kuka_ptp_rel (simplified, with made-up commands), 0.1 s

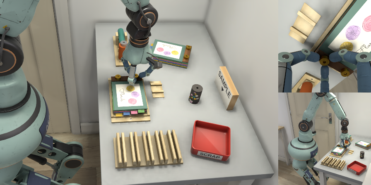R joints -14 16 126 -5 29 -168, 345 91 838, -1 0 -100, -99 -10 1, 24, tips 0 -20 132, 17 10 132, -17 10 132. Torso joints 213. Base. Camera 199 -667 1558, 15 68 -72, 99 -14 7

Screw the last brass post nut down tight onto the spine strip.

PTP_REL {A1 0.02, A2 0.09, A3 -0.01, A4 0.00, A5 -0.06, A6 0.36}
GRIP(21.8)
SET_thumb({thumb_x 0.0, thumb_y 2.6, thumb_z 0.0})
SET_index({index_x -1.5, index_y -0.8, index_z -0.1})
SET_middle({middle_x 2.0, middle_y -1.6, middle_z 0.0})
